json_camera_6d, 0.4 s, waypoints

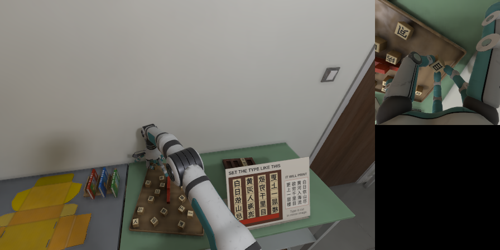R -196 238 1047, -1 81 59, 47 -51 72, 29, tips 0 -22 147, 110 -35 132, 13 18 147, -14 19 146, -109 -36 132. Base. Camera 876, 0 -81 -58
{"arm": {"position": [-0.196, 0.238, 1.047], "rotation": [-0.884, -0.280, 0.375, 0.468, -0.514, 0.719], "gripper": 0.029, "thumb": [0.000, -0.022, 0.147], "index": [0.110, -0.035, 0.132], "middle": [0.013, 0.018, 0.147], "ring": [-0.014, 0.019, 0.146], "little": [-0.109, -0.036, 0.132]}, "base": [0.000, 0.000, 0.000]}

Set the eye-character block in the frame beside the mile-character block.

{"arm": {"position": [-0.196, 0.235, 1.045], "rotation": [-0.884, -0.279, 0.375, 0.468, -0.513, 0.720], "gripper": 0.026, "thumb": [0.000, -0.021, 0.146], "index": [0.110, -0.035, 0.132], "middle": [0.012, 0.017, 0.146], "ring": [-0.013, 0.018, 0.146], "little": [-0.109, -0.036, 0.132]}, "base": [0.000, 0.000, 0.000]}
